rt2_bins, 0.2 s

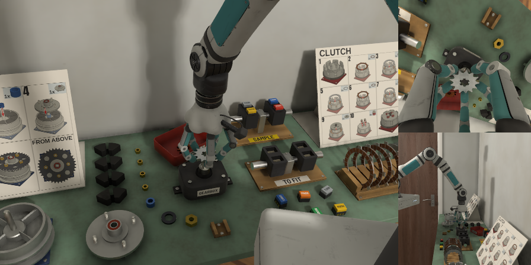R 508 316 116, 0 0 -100, 4 100 0, 52, tips 0 -34 146, 32 -10 146, 20 27 146, -20 28 146, -33 -11 147. Base. Camera -124 272 664, 79 8 -61, 13 -99 4

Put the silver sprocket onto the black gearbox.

0 128 128 125 128 128 128 194 128 128 128 128 128 128 128 128 128 128 128 128 128 128 128 128 128 128
